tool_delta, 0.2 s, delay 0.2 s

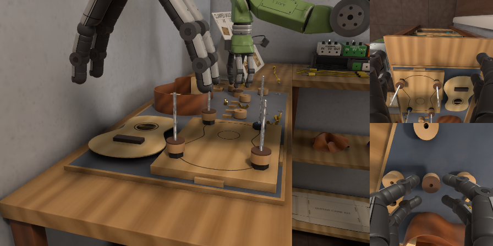R 176 234 1029, 1 100 0, 19 0 -98, 32, tips 18 -24 146, 18 24 146, -18 24 147, -18 -24 146. L -45 72 362, 0 100 0, -96 0 29, 126, tips 18 74 147, 18 -74 147, -18 -74 147, -18 74 147. Base. Camera 293, 0 34 94, 100 0 0

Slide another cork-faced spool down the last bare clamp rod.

R499500504500500500501t500500500i500500500m500501500r500500500 L500500500 B500500500
